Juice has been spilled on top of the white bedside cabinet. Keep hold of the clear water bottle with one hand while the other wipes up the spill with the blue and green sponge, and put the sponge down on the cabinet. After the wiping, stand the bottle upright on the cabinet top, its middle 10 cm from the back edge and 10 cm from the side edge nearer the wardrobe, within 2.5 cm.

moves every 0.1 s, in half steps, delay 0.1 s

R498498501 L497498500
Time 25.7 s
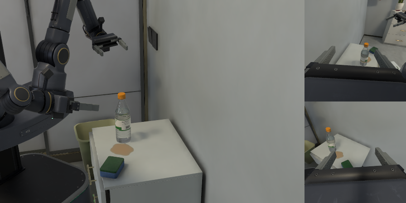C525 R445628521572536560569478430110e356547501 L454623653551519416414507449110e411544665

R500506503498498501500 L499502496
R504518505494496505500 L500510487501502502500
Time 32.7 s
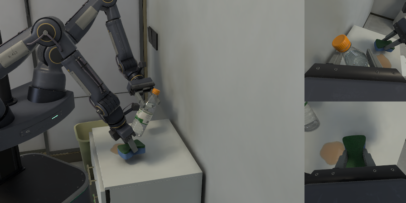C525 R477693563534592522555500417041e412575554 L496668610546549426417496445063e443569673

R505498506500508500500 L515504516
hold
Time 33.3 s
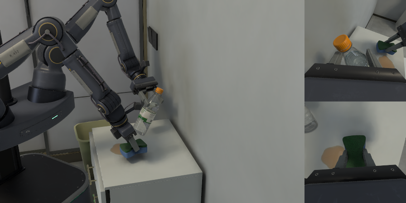C525 R478693564535591520551500414040e411576558 L499668612548549427418496443062e443569673

L477496493508504494510
L466494486
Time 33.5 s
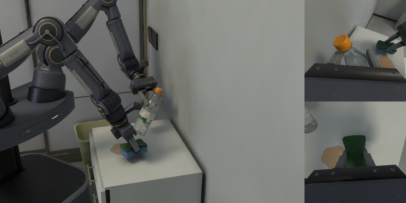C525 R478693564535591520551500414040e411576558 L498668611549549428418497443061e443568674

L460494480505504496500
R498498501 L460496480
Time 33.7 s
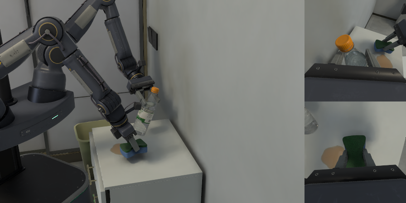C525 R478693564535591520551500414040e411576558 L495667610549549428417499444056e441567673

L460498480
L464498482e495498504
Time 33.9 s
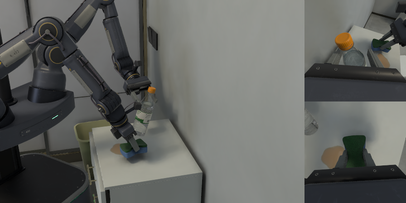C525 R478693564535591520551500414040e411576558 L491667608548550428417499444072e441566673

L468498484e496500505
L473500488
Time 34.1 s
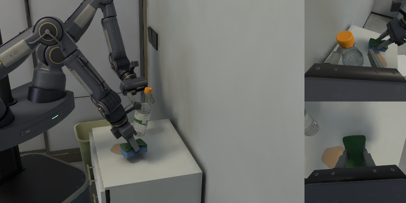C525 R478693564535591520551500414040e411576559 L487667606548550428417500445072e440566673

L475500487
R499500498 L477500490
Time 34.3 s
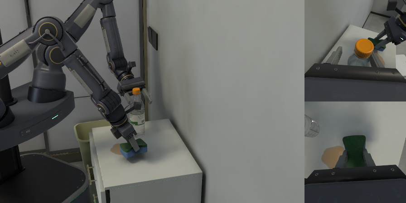C525 R478693564535591520551500414040e411576558 L485667605548550428417500444072e440566673

L480500490500500500528
L488500494
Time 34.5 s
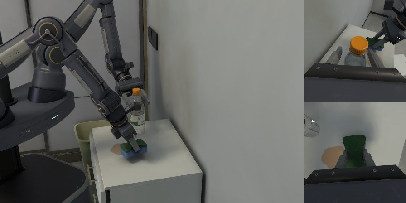C525 R478693564535591520551500414040e411576558 L483667604548550428417500445072e440566673

hold
L497498500
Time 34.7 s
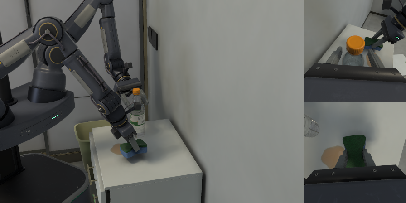C525 R478693564535591520551500414040e411576558 L482667603548550428417500445072e440566673

hold
hold
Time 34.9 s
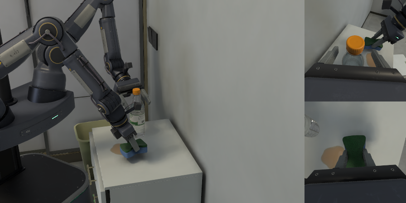C525 R478693564535591520551500414040e411576558 L482667603548550428417500445099e440566673

hold
hold
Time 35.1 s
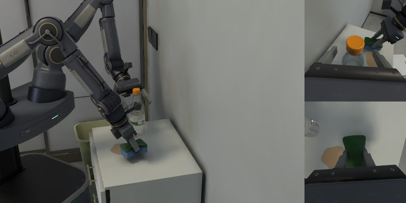C525 R478693564535591520551500414040e411576558 L482667603548550428417500445100e440566673

L500516500
L502534499500500500495
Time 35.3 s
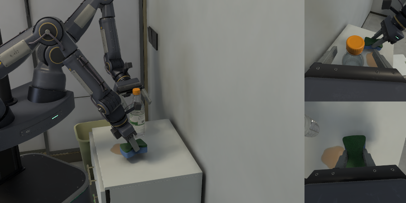C525 R478693564535591520551500414040e411576558 L482667603548550428417500445100e440566673

L502550499
L500556500500500500482
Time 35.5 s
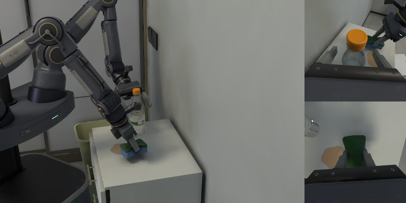C525 R478693564535591520551500414040e411576558 L482672603548550428417500445100e443569674

L500552500
L500538500
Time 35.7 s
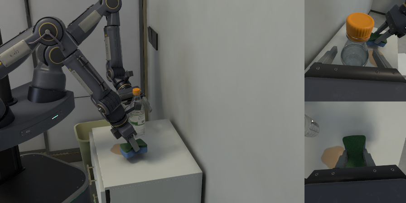C525 R478693564535591520551500414040e411576558 L482678603548550428417500445092e447575675

L500520500
hold
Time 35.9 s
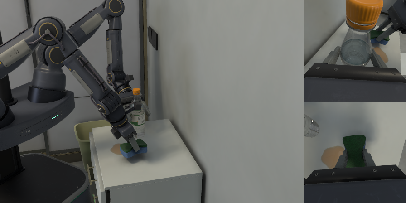C525 R478693564535591520551500414040e411576558 L483682603548550428417500445082e450580676

hold
L497498500502500499471
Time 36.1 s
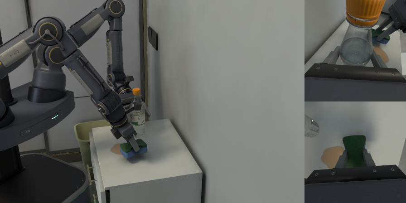C525 R478693564535591520551500414040e411576558 L483682603548550428417500445082e450581676

hold
hold
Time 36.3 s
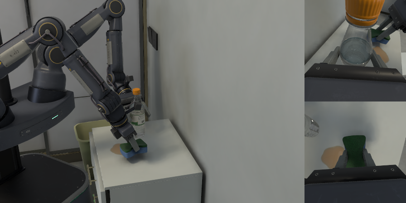C525 R478693564535591520551500414040e411576558 L483682603548550428417500445081e450581676

hold
hold
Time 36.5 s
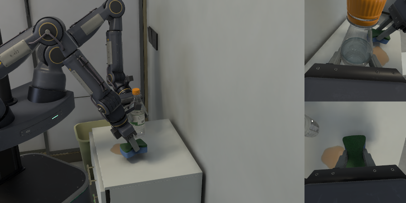C525 R478693564535591520551500414040e411576558 L483682603548550428417500445062e450581676

hold
hold
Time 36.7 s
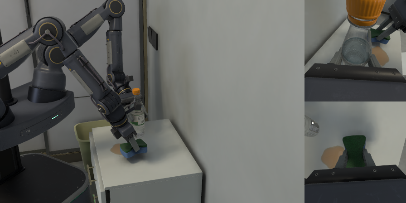C525 R478693564535591520551500414040e411576558 L483682603548550428417500445059e450581676

hold
L497480500
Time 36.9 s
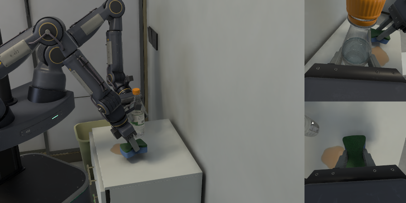C525 R478693564535591520551500414040e411576558 L483682603548550428417500445059e450581676

L500462500
L515444506
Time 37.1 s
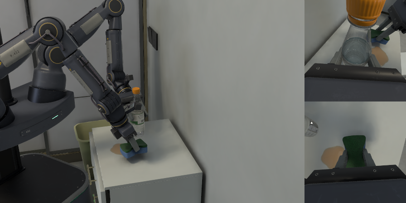C525 R478693564535591520551500414040e411576558 L482680603548550428417500445058e450579676

L533436517
L556452530500498500500e468464502
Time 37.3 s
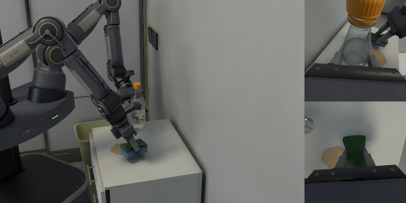C525 R478693564535591520551500414040e411576558 L484674604548550428417500445058e446574675

L570472539e484488505
L564490537499496498500e500504503
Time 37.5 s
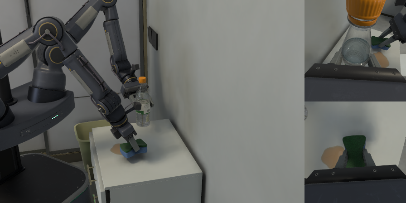C525 R478693564535591520551500414040e411576558 L491670608548551428417500444058e443569674

L545492526e504504499
L523494513
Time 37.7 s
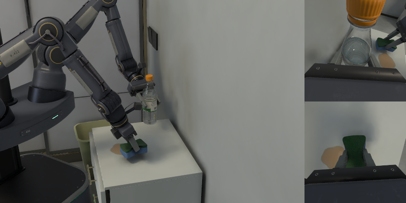C525 R478693564535591520551500414040e411576558 L497670611549550429418500443058e442569675

hold
hold
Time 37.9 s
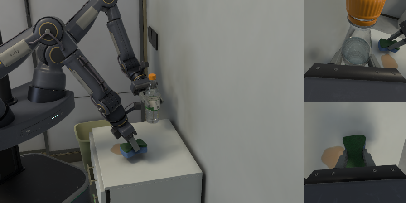C525 R478693564535591520551500414040e411576558 L499669613549550429418500443058e443569675

hold
hold
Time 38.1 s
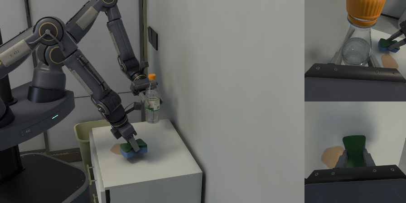C525 R478693564535591520551500414040e411576558 L499670613549550429418500443058e443570675

R497512500
R497526500
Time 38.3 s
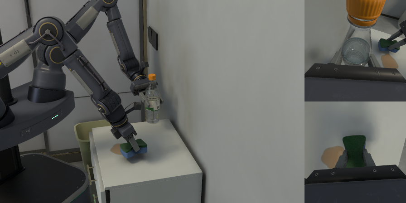C525 R478693564535591520551500414040e411576558 L499670613549550429418500443058e443570675

R495538506
R491538515
